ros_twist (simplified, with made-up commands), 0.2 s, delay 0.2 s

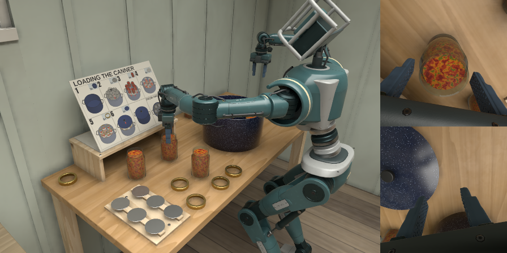R 439 -331 251, -1 0 -100, -99 -11 1, 50. L 490 382 118, -1 1 -100, -63 77 1, 84. Base. Camera -336 1241 765, 57 -69 -45, -77 -64 1

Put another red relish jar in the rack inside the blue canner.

right_twist: {linear: {x: 0.000, y: 0.000, z: 0.000}, angular: {x: 0.00, y: 0.00, z: 0.00}}
right_gripper: {position: 0.050}
left_twist: {linear: {x: 0.000, y: 0.000, z: -0.002}, angular: {x: 0.00, y: 0.00, z: 0.00}}
left_gripper: {position: 0.056}
cmd_vel: {linear: {x: 0.000, y: 0.000}, angular: {z: 0.00}}
